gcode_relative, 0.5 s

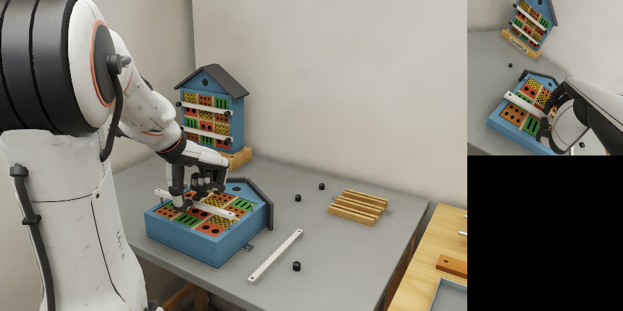R 409 296 917, 1 0 -100, 98 19 1, 1, tips 25 49 154, 27 79 156, 9 64 89, -14 60 79, -31 60 72. Base. Camera -73 -354 1384, 63 67 -39, 73 -69 -2

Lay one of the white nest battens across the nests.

G91 G1 X1.9 Y0.4 Z-2.1 A0.2 B-1.0 C-1.8 S0.0
